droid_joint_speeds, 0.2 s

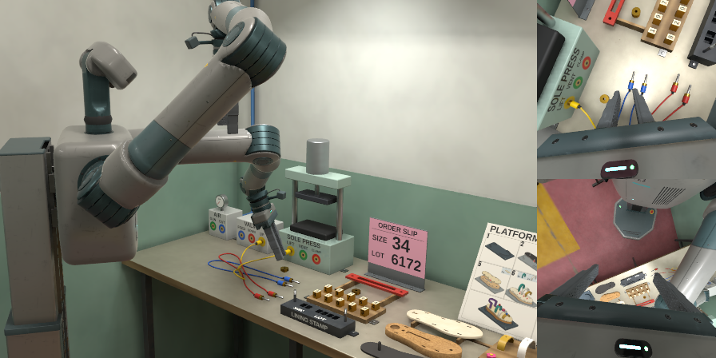R joints 137 24 -83 109 -40 98 -88, 357 -57 602, 0 0 -100, 0 100 0, 128. L joints 96 -18 124 107 -64 -69 54, 613 373 90, 33 -16 -93, -46 -89 -1, 29. Torso joints 755. Base. Camera 82 -1548 832, 24 94 -23, 97 -25 0

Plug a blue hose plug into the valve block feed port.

[0.00, 0.00, 0.00, 0.00, 0.00, 0.00, 0.00, 0.00, -0.10, -0.06, -0.02, -0.07, -0.10, -0.18, -0.48, 0.77, 0.000, 0.000, 0.000, 0.00]
